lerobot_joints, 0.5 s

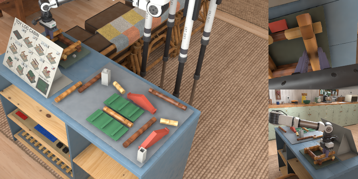R joints 78 92 -104 55 -79 81 -27, 661 -515 70, 0 2 -100, 5 -100 -2, 25. Torso joints 650. Base. Camera 1653 1036 1360, -55 -46 -70, -67 74 5
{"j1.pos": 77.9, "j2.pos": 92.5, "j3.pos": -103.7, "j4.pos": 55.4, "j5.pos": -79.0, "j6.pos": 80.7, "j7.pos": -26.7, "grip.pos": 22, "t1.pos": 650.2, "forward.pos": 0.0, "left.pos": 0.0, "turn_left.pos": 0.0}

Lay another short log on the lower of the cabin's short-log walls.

{"j1.pos": 77.6, "j2.pos": 91.4, "j3.pos": -104.2, "j4.pos": 54.8, "j5.pos": -79.5, "j6.pos": 79.7, "j7.pos": -26.9, "grip.pos": 0, "t1.pos": 650.1, "forward.pos": 0.1, "left.pos": 0.0, "turn_left.pos": 0.0}
